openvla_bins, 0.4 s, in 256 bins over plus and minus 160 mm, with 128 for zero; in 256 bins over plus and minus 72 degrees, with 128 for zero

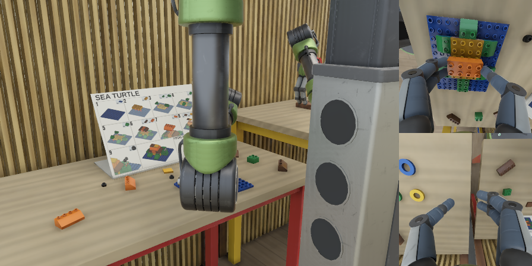R 403 -126 1236, 1 97 26, -76 18 -63, 41, tips 0 -30 145, 12 29 147, -12 29 147. L 30 110 1004, 2 96 27, -57 -21 79, 57, tips 0 36 144, 12 -38 146, -12 -38 147. Base. Camera 438, -1 -96 -27

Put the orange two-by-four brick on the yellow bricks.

128 128 128 128 128 128 84 128 128 128 128 128 128 128 128 128 127 132 129 127 129 126 85 128 128 128 128 128 128 128 128 128 128 128 128
